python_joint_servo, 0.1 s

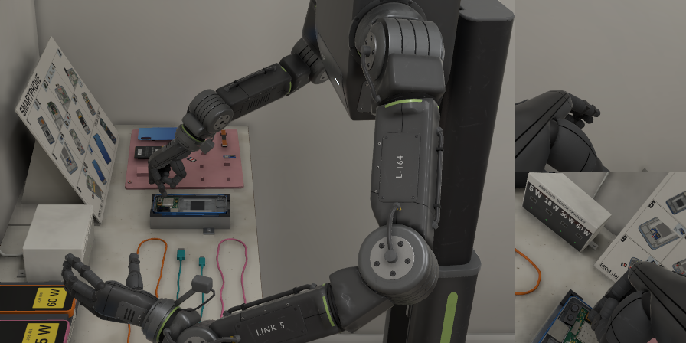R joints -10 41 -25 113 8 -54 50, 403 -237 67, 0 9 -100, 100 -9 0, 0, tips 18 37 68, 14 40 105, 5 37 63, -9 34 56, -19 33 50. L joints 6 49 -31 78 19 47 114, 511 270 249, 30 -94 17, -91 -34 -23, 81, tips 13 10 103, 18 -89 104, 3 -89 105, -11 -90 102, -24 -88 86. Torso joints 879. Base. Camera 450 1328 971, -13 -87 -48, -99 14 3
right.servo_j([-0.170, 0.718, -0.439, 1.971, 0.134, -0.936, 0.868])
right.gripper.move(0.000)
right.move_thumb(0.018, 0.037, 0.068)
right.move_index(0.014, 0.040, 0.105)
right.move_middle(0.005, 0.037, 0.063)
right.move_ring(-0.009, 0.034, 0.056)
right.move_little(-0.019, 0.033, 0.050)
left.servo_j([0.099, 0.848, -0.542, 1.367, 0.332, 0.818, 1.992])
left.gripper.move(0.081)
left.move_thumb(0.013, 0.010, 0.103)
left.move_index(0.018, -0.089, 0.104)
left.move_middle(0.003, -0.089, 0.105)
left.move_ring(-0.011, -0.090, 0.102)
left.move_little(-0.024, -0.088, 0.086)
torso.move(0.879)
base.move(0.000, 0.000, 0.000)

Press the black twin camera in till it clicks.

right.servo_j([-0.168, 0.701, -0.446, 1.937, 0.115, -0.914, 0.866])
right.move_thumb(0.019, 0.038, 0.068)
right.move_middle(0.005, 0.036, 0.063)
right.move_little(-0.018, 0.033, 0.050)
left.servo_j([0.099, 0.847, -0.542, 1.366, 0.332, 0.819, 1.993])
